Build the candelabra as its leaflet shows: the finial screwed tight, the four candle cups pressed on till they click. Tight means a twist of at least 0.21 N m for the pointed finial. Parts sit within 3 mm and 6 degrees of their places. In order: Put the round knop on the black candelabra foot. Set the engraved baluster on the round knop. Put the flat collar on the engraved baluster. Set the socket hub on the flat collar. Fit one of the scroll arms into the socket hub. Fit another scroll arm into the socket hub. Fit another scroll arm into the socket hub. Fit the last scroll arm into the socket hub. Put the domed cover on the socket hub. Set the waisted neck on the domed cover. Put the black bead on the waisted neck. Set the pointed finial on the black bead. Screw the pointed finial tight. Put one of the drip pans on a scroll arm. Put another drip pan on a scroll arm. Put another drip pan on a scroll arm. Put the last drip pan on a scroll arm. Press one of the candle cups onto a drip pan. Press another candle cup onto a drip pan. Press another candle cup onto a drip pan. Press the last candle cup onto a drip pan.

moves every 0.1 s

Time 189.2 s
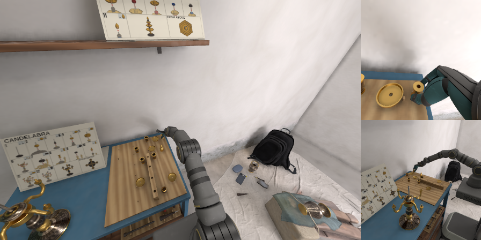C536 R464667426450586508515500599007t513524605i513551606m506537562e509595328

Rt500504499i501495499
Rt500509497i501491496m500500499
Rt501514495i502486494m500500497
R500497498t501515495i502486494
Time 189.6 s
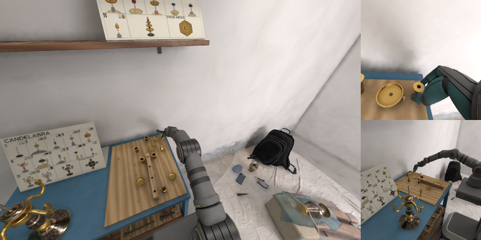C536 R464667426450586508515500599005t513525605i513549606m506537561e509595328

R496480491500498500500t502515495i503485494m500500497
R491462482500495500500m500500497
R484454467500491500500
R478455454500488500500m500500497
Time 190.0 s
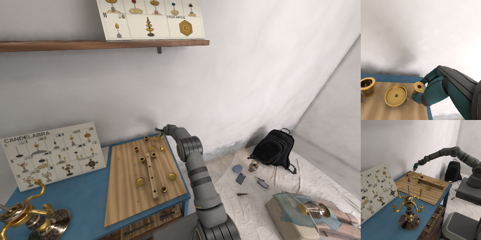C536 R462659421450586506512500599004t513526604i515549606m506537557e510588325

R473460445499486500500
R471463440499485500500
R470464439499485500500m500500498
R470465438500484500500
